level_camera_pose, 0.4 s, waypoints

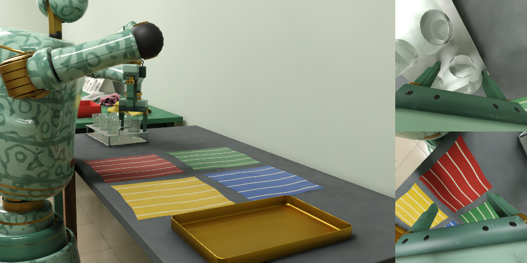R -210 182 1384, 0 100 0, -6 0 100, 110. L -258 341 1731, -1 100 0, 98 1 -19, 88. Base. Camera 400, 1 20 98, 100 -3 0
R448545596500600500494500600110 L435585683499600500598501481088 B500500500

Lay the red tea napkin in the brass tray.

R448547596500600500511500599053 L436576683
